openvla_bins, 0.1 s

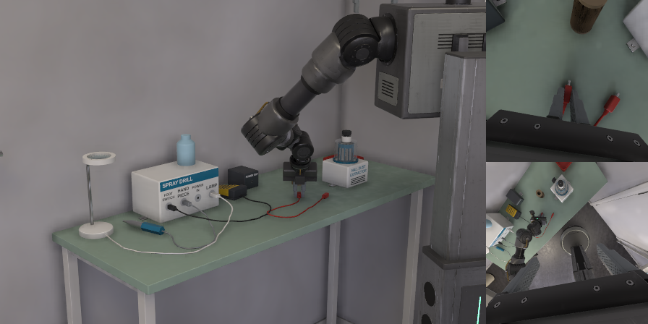R 404 -470 2107, 0 96 27, 98 -6 21, 110. L 190 104 2332, 3 75 66, 100 1 -6, 13. Camera 758, 0 -96 -27

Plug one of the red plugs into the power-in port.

128 128 128 128 128 128 255 128 124 126 128 128 128 1
